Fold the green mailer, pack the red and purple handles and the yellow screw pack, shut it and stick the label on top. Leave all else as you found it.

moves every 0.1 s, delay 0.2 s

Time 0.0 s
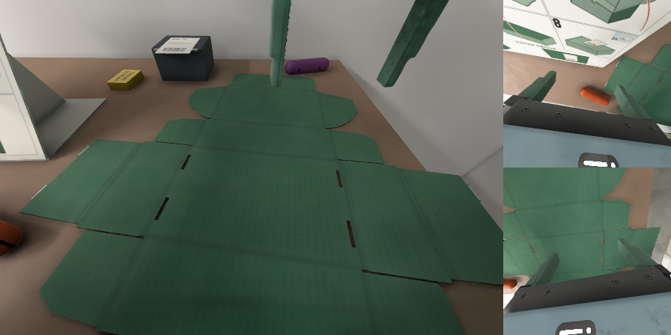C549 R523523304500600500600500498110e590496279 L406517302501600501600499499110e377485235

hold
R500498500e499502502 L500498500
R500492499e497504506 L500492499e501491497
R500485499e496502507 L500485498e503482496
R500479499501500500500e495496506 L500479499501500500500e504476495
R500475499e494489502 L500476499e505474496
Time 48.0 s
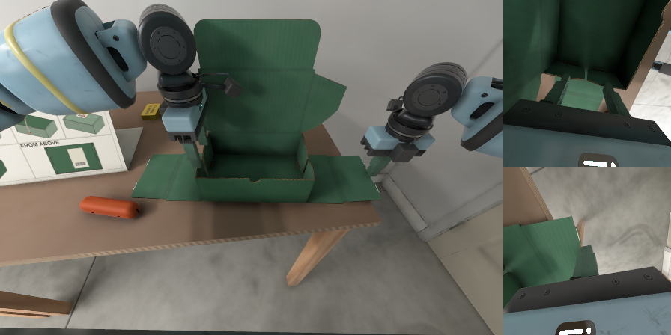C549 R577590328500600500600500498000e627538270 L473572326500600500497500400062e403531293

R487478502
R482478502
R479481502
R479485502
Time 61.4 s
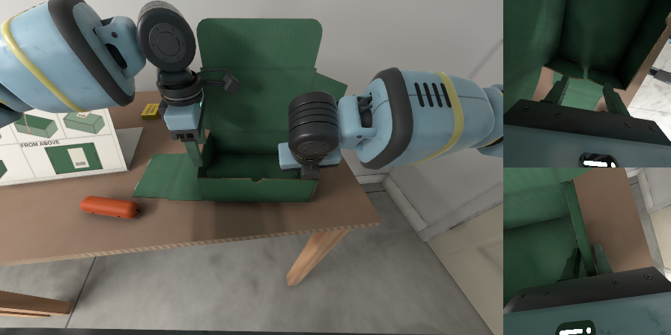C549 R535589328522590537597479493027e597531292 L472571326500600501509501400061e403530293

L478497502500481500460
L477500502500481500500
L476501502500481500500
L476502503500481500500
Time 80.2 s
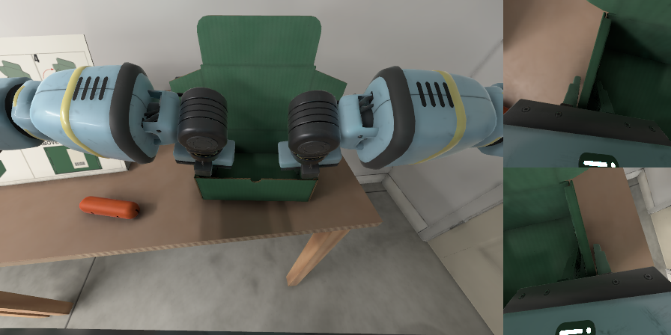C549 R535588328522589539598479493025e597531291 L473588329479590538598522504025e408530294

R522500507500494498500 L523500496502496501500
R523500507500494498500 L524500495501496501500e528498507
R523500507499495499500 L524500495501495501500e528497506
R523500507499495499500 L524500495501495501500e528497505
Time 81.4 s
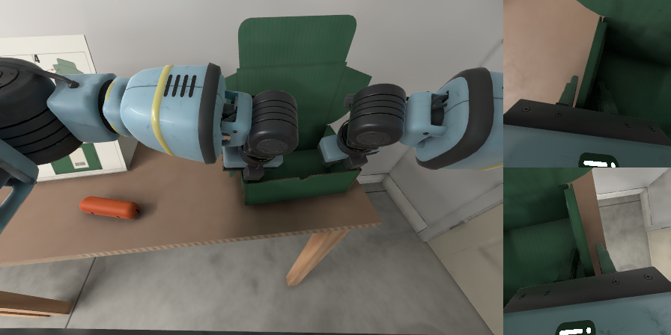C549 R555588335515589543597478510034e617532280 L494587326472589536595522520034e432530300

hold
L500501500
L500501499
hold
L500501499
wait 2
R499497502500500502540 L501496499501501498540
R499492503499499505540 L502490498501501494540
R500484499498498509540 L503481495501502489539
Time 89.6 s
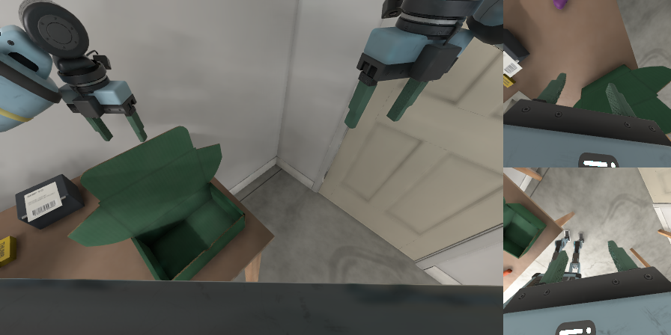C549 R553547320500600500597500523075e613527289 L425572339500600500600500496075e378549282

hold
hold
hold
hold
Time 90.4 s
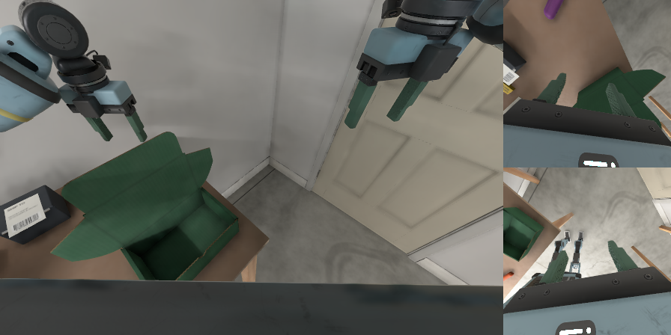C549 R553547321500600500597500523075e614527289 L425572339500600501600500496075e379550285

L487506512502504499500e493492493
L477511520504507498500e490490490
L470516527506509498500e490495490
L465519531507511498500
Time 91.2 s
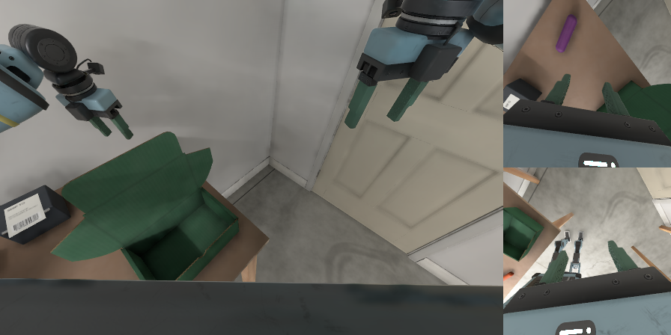C549 R553547320500600501597500523075e614527289 L407583356505599511597498475060e375548281

L480540530508512498500
L483543529508512498500
L485544528507511499500
L489546522506509499500
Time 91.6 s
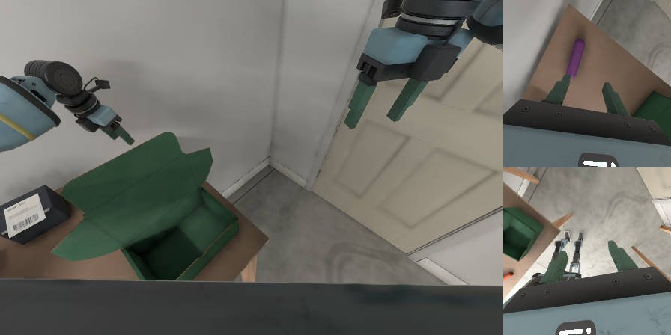C549 R553547320500600501597500523075e614527289 L397599369512597521590498457060e376554282

L493545515504507499500
L497536508
L500524504
L500512501501500500500
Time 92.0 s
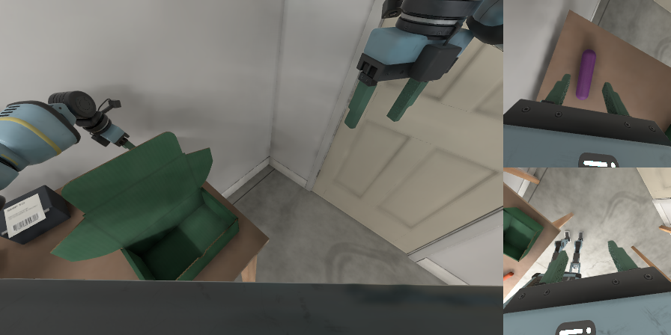C549 R553547320500600500597500523075e614527289 L392618378516595525584500446060e382562286

hold
hold
hold
L501501500
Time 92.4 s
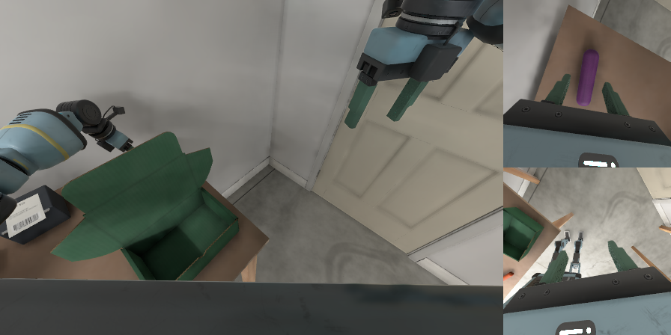C549 R553547321500600501597500523075e614527289 L393622378516595526584500446060e384565286

hold
hold
L500500499
hold
hold
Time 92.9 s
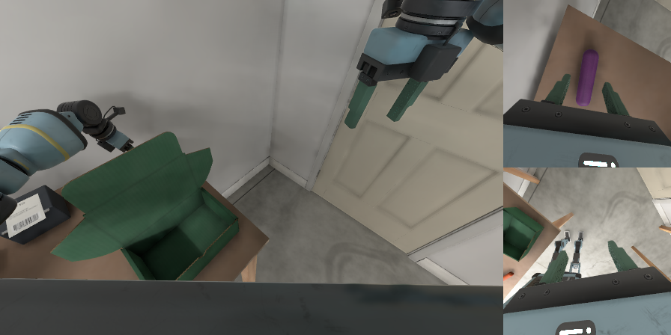C549 R553547320500600500597500523075e614527289 L393622378516595526584500446060e384565286

hold
L502505501500498500500
L503511502500496500500
L502517501
L501519501
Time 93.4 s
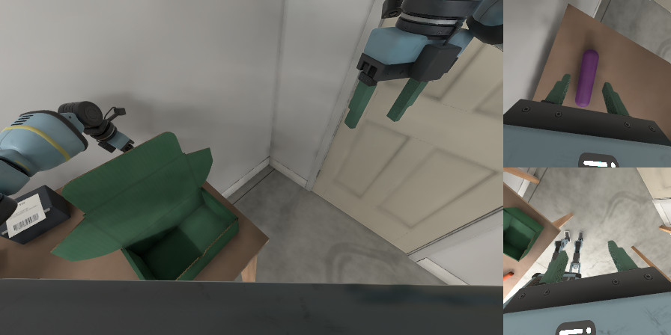C549 R553547321500600501597500523075e614527289 L393624378516595526585500448060e384565286

L500518501
L500515500
L500508500
hold
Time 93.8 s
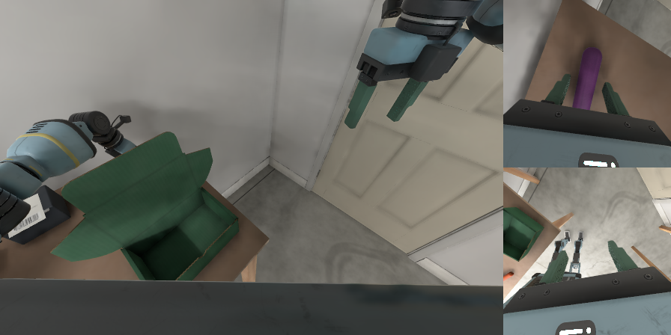C549 R553547320500600500597500523075e614527289 L394631379515595527586500449060e386569287

L500500500500499500500
hold
hold
hold
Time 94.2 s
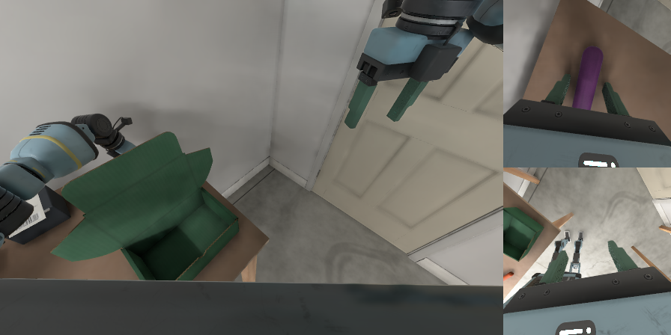C549 R553547320500600501597500523075e614527289 L394633379515595527586500450060e387570287

hold
L499500500
L499499500
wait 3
L500500500500500500464
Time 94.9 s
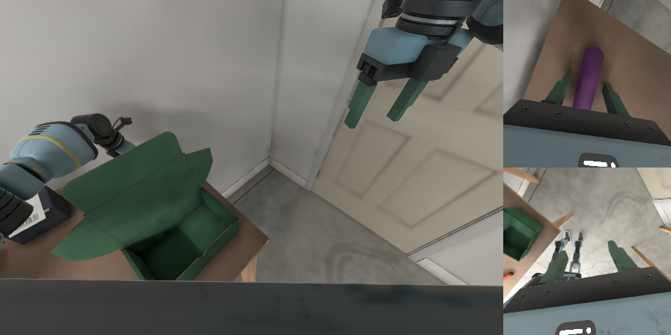C549 R553547320500600500597500523075e614527289 L393632379515595527587500450060e387570287

hold
hold
hold
hold
hold
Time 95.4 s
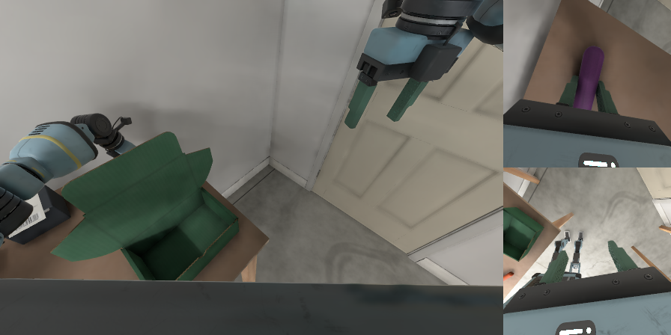C549 R553547320500600500597500523075e614527289 L393632379515595527587500450033e387570287

L500496500
L500489500
L500478499
L501468498
L502462496e487482495
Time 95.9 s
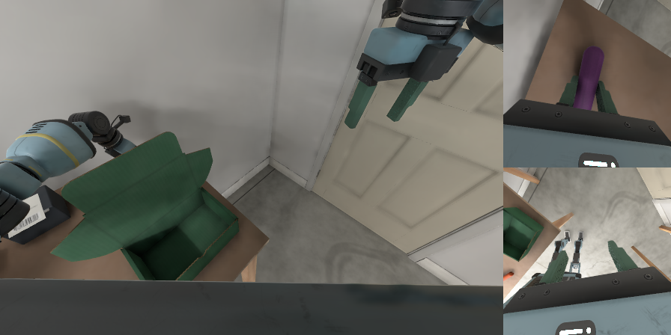C549 R553547320500600500597500523075e614527289 L393629379515595527586500450033e386569287

L503460494500498500500
L503457491501494499500
L505454487501491499500
L506452483502489499500
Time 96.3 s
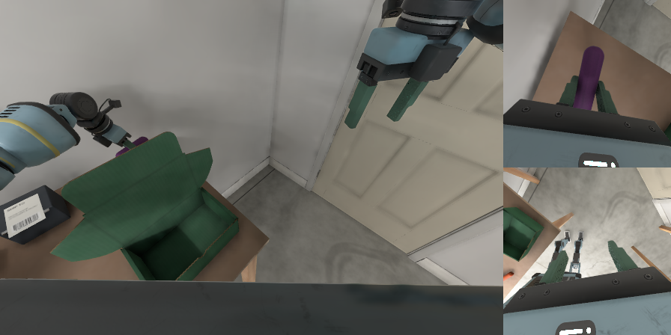C549 R553547320500600500597500523075e614527289 L394613376514595528588501452033e381562284

L507452480502488499500
L507453480502488499500
L508453480502488500500
L509454479501488500500e491482490
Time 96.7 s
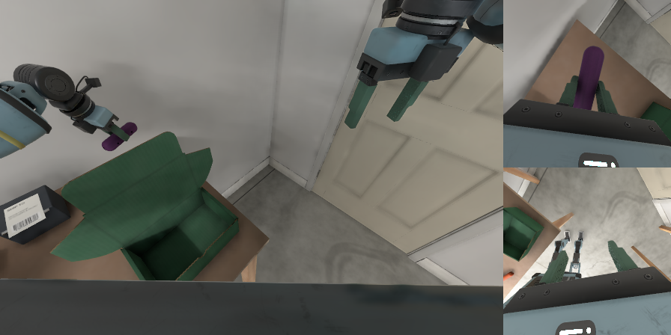C549 R553547320500600500597500523075e614527289 L397593369510594533595501467033e373556277

L511454479501488499500
L514456478502489499500
L517458478502488499500
L520460478502488499500
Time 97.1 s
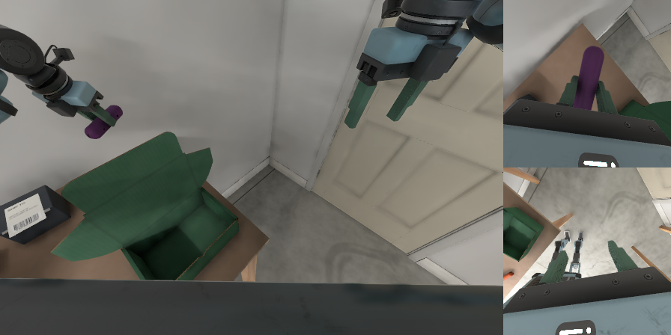C549 R553547321500600501597500523075e614527289 L401573360505593537599501485033e369549273

L522463479501489499500
L520471482501491500500
L516480488501494500500
L509489493500496500500
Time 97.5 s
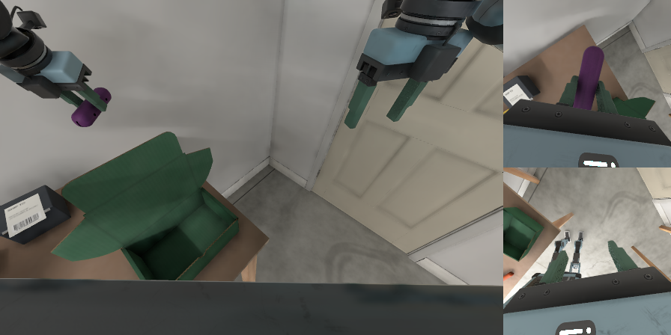C549 R553547321500600500597500523075e614527289 L409556350499592540600500502033e369544273

L504496497
hold
hold
hold
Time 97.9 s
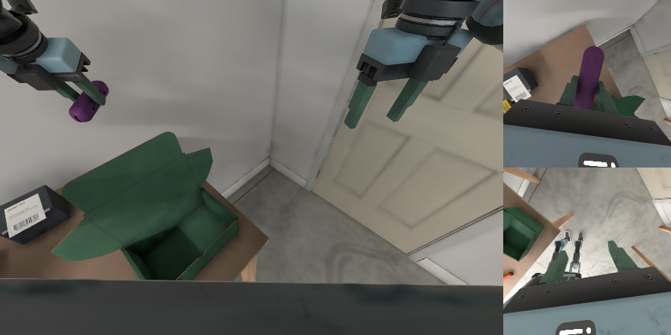C549 R553547321500600500597500523075e614527289 L413552347497592540600501507033e370542275

B498500503
B494501512
B488503524
L498499498501500499500 B481505537
B475506548
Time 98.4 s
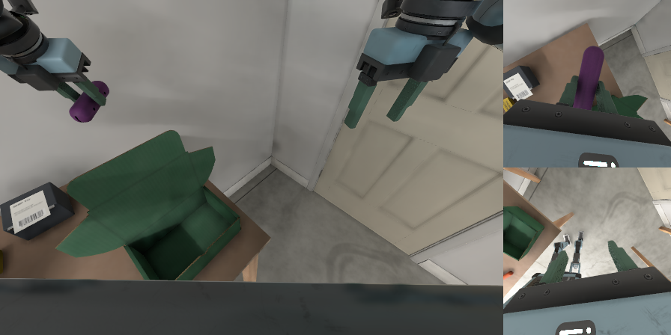C549 R553547321500600500597500523075e615527288 L413553347496592540600501507033e371542276

B470506558
B466507566
B463507572
B462507575
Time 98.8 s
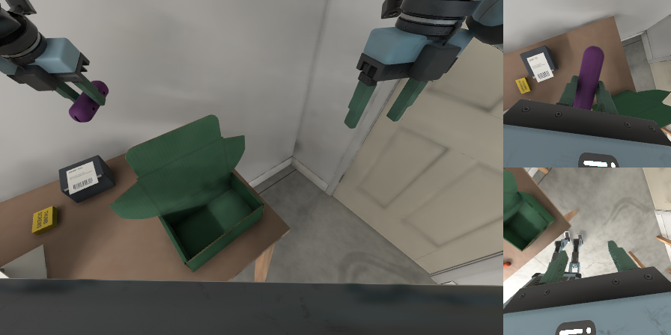C549 R553547321500600500597500523075e617527288 L412553347497591541600500507033e372542279

B461508577
B461508576
B462507573
B465507569
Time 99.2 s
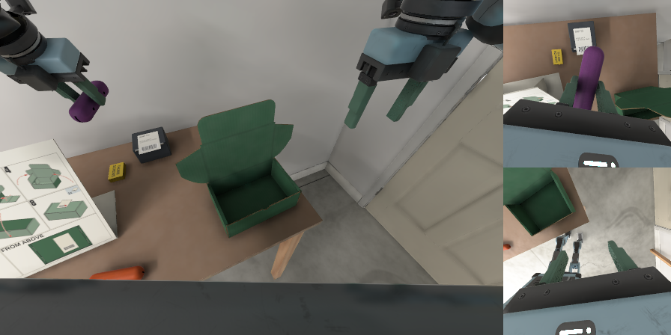C549 R553547321500600500597500523075e617527288 L412552348497591541600500507033e372542280

L502499500500500501500 B469506562
B474505552
B479505541
B485504530
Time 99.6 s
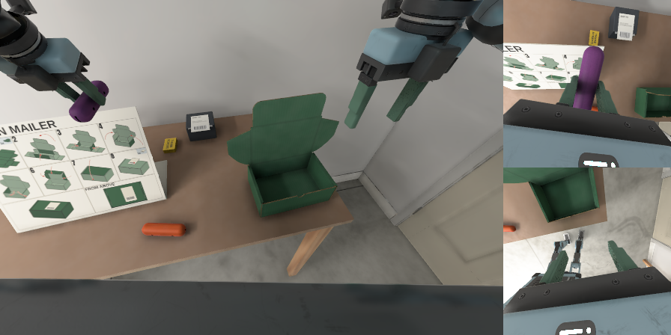C549 R553547321500600501597500523075e616527289 L413552348497591541600500507033e372542279

B491502518
B498501508
B505503509
B511506520
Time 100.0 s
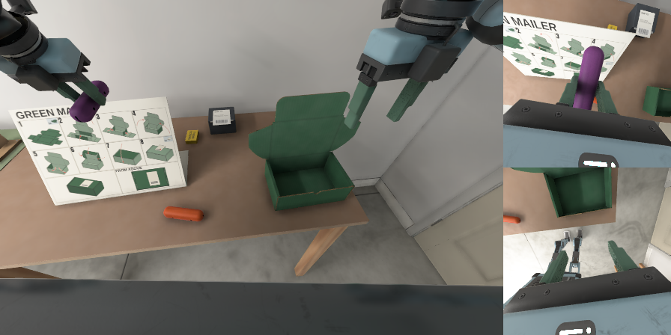C549 R553547321500600501597500523075e615527290 L413552348497591541600500507033e371542276

B516509534
B521513547
B526516557
B529519565
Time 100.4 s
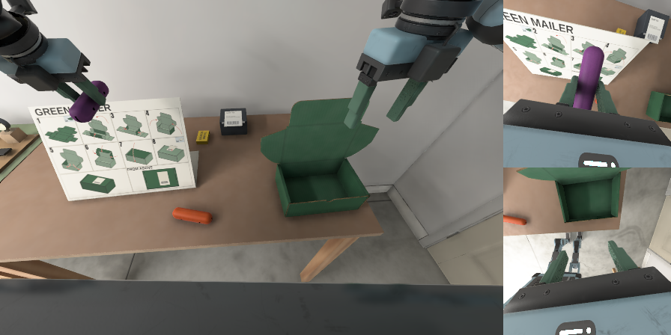C549 R553547321500600501597500523075e616527286 L412552347496591541600501507033e371542276

B532521571
B534522575
B535522577
B535522578
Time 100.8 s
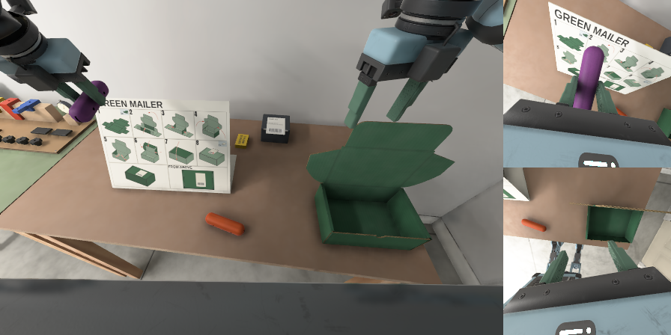C549 R553547321500600500597500523075e617527284 L412552347497591541600501507033e372542276

B533521574
B531520569
B528518562
B525515554
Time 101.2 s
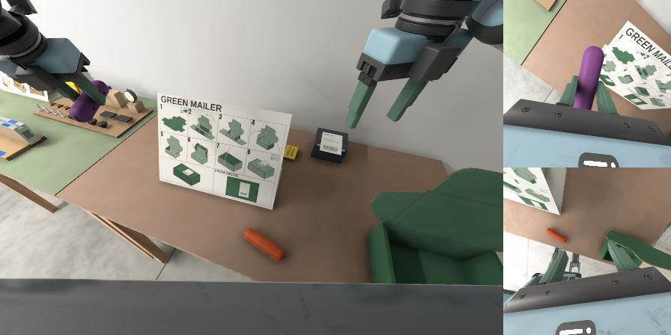C549 R553547321500600500597500523075e617527284 L413553347497591541600500507033e372542276

B520512543
B514508531
B508505518
hold
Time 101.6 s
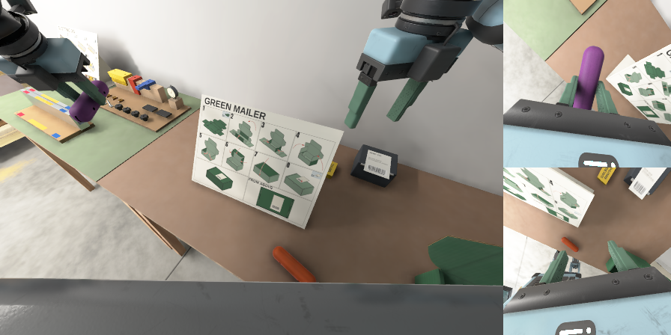C549 R553547320500600500597500523075e616527286 L413553347497591541600500507033e371542275

hold
hold
hold
hold
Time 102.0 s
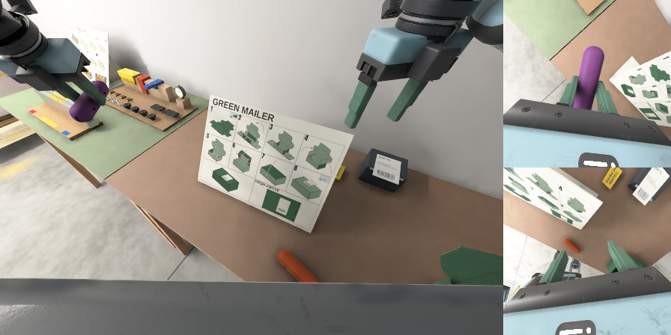C549 R553547321500600500597500523075e614527289 L413552348497591541600500507033e370542275

hold
hold
hold
hold
Re503488494
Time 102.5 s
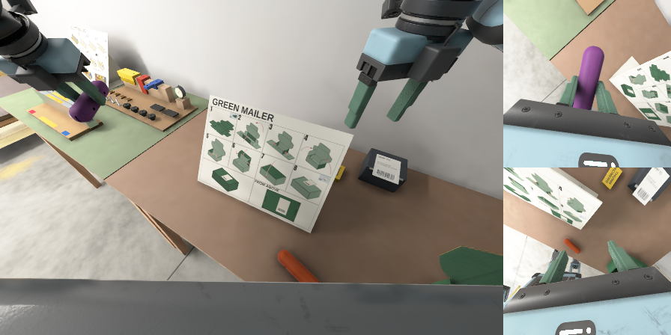C549 R553547321500600500597500523075e614527289 L413552348497591541600500507033e370542275

Re505478489
Re506477487
Re503477488
Re503477487
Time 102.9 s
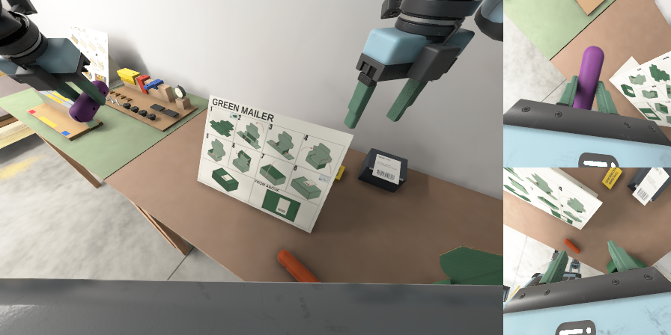C549 R553547321500600500597500523075e615523287 L413552348497591541600500507033e370542275

R500500500e500476488
Re500477488
Re498478488 Le500498500
Re498478487
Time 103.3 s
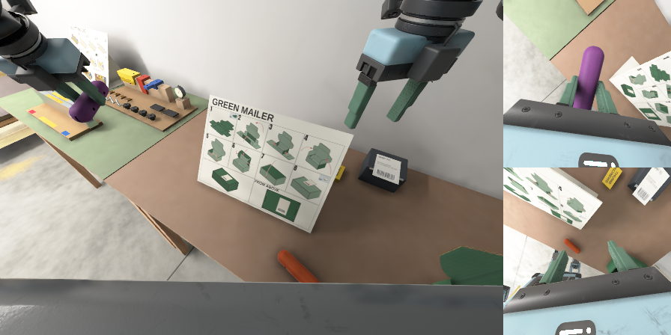C549 R553547320500600500597500523075e616513281 L413552347497591541600500507033e370542275

Re496479488
Re494475486
Re494478487
Re492479488
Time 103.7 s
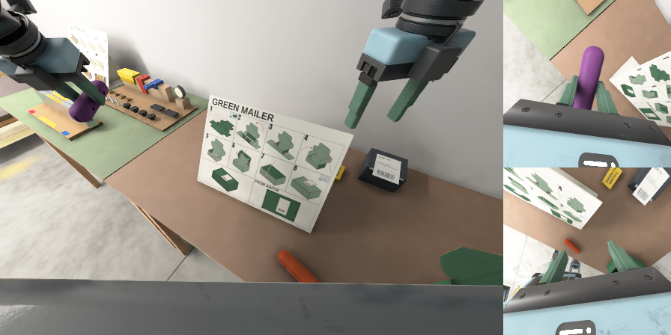C549 R553547320500600501597500523075e615503276 L413552347497591541600500507033e370542274

Re494485491
hold
hold
hold
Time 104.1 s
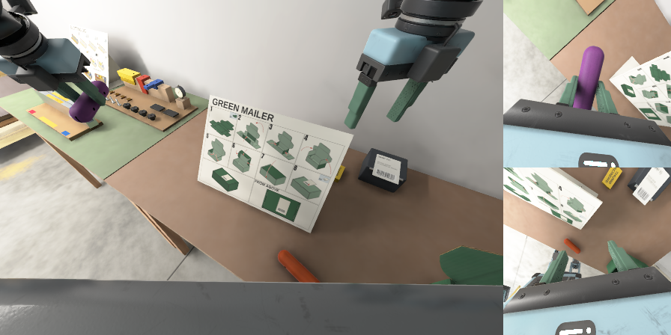C549 R553547321500600501597500523075e612495271 L413552348497591541600500507033e370542275

hold
R504503500500497500487
R508507501500494500500e508510502
R513512502500490500500e513518504
R517516503500485500500
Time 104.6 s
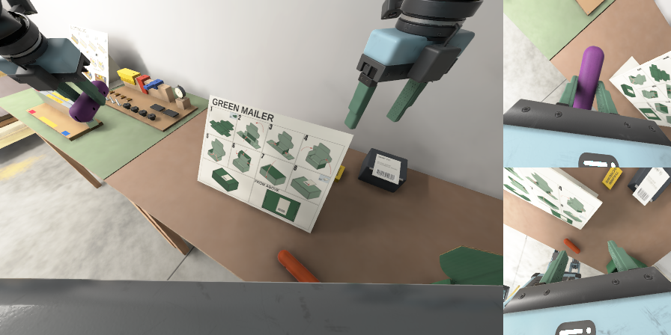C549 R554547321500600501597500525073e613495271 L413552348497591541600500507033e370542275

R520518503500483500500
R521518503500482500500
R522519503500481500500
R521520503500481500500
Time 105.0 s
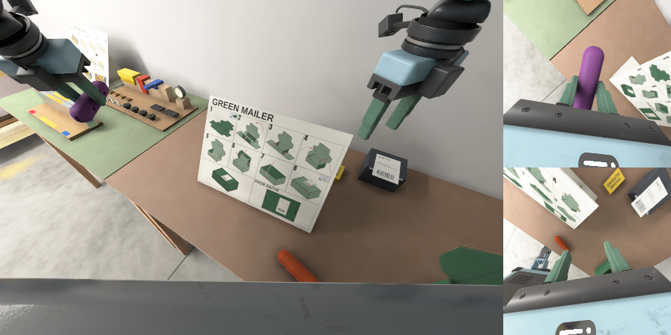C549 R560554322499600501590500543062e619503272 L413553348497591541600500507033e370542274

R521520503500482499500
R522519503500482499500
R522519503500482500500
R521520503500481500500e511512492
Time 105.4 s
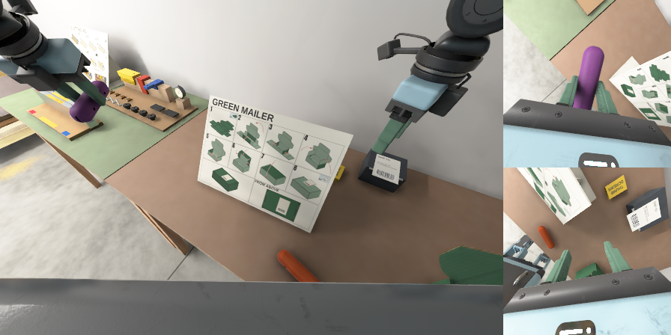C549 R569562323500600501575500566062e625511270 L413553348497591541600500507033e370542275

R521519504500481500500
R521519504500482500500
R521519503500482500500
R521519503500482499500
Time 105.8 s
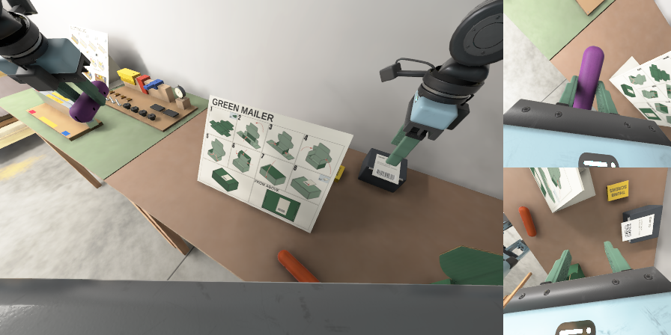C549 R579571325500600501553500585062e630516267 L413552348497591541600500507033e370542275

R520519505500481499500
R518519507500481500500
R514517510500482500500
R511516513500482500500e498503505
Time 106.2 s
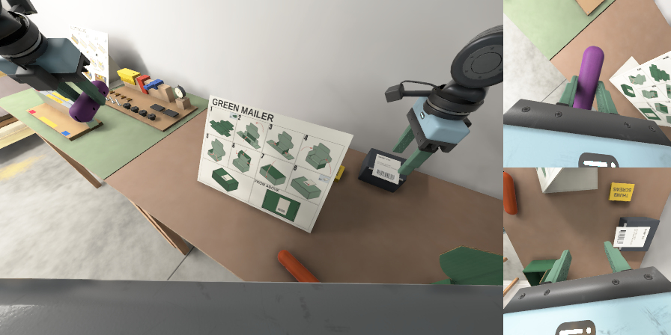C549 R588579326500600500528500596062e634523265 L413552348497591541600500507033e370542275

R507516517500481500500
R504515520500481500500
R500514523501482500500
R499513526501482500500
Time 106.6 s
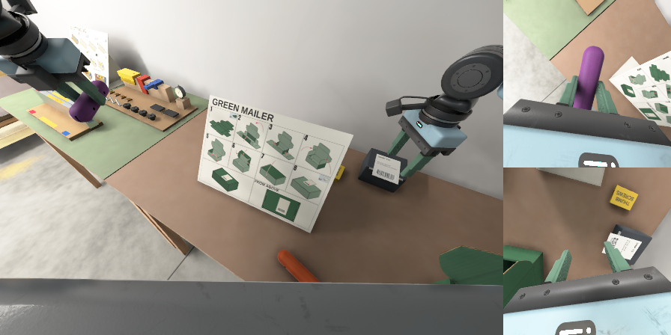C549 R593586332500600500501500600062e633525267 L413552348497591541600501507033e370542275

R498513526500481500500
R498513526500481500500
R497513526501482500500
R498513526501482500500e484505520
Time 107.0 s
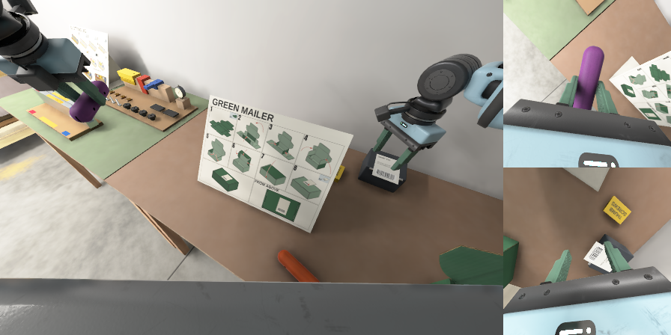C549 R593592342500600500474500596062e628527275 L413553348497591541600501507033e370542275

R498514525500481500500e482504520
R498513525500481500500
R498513526501482500500
R498514526501482500500
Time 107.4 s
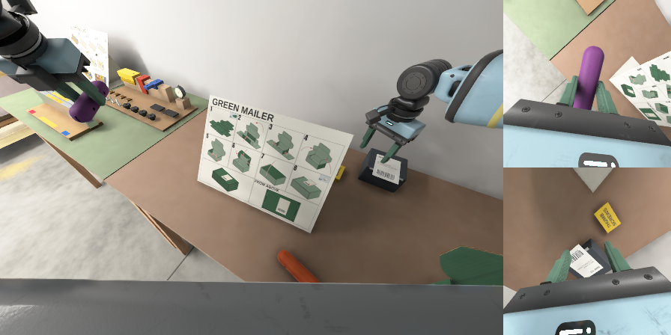C549 R592598353500600500448500586062e621530283 L413552347497591541600501507033e370542275

R497514524501481500500
R493514519501482500500
R484519510500487499500
R476524502500492499500
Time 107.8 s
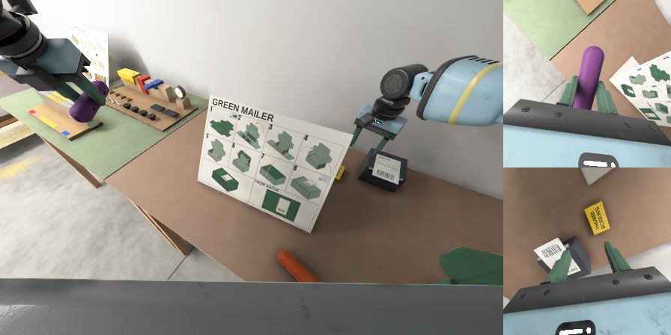C549 R591604364500600501427499568062e613535291 L413553348497591541600501507033e370542274

R474531495501496500500e493509506
R478535491
R487531492500500500500
R495522497
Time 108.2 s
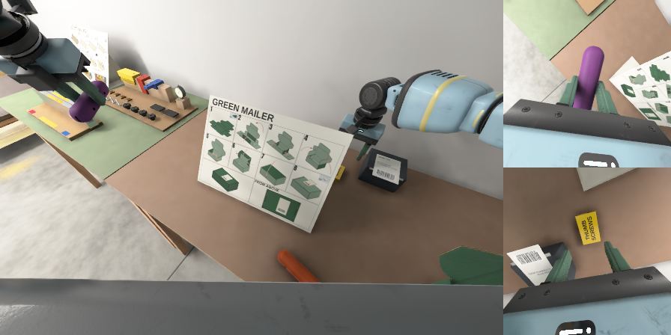C549 R582614366500600501418500557062e608539296 L413552347497591541600500507033e370542274

R499511500
hold
hold
R500500499
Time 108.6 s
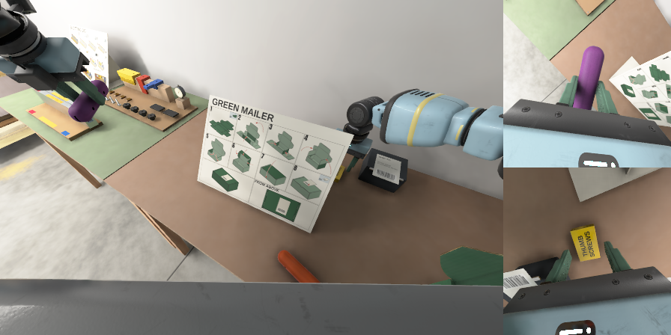C549 R579624364500600501418500557062e606544296 L413552347497591541600500507033e370542274

R501501499
R502505500
R503511501
R503517501
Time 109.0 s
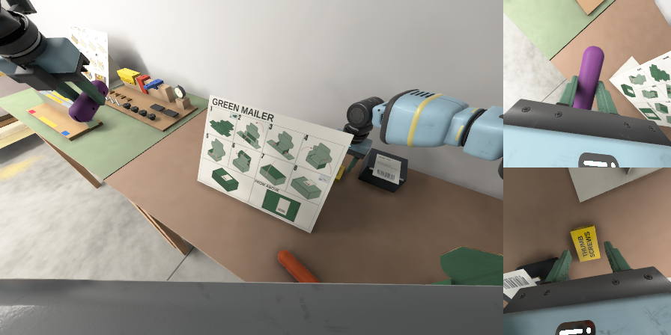C549 R579624364500600501418500557062e607544296 L413552347497591541600500507033e370542274

R502519501
R501517500
R500513500
R500507500
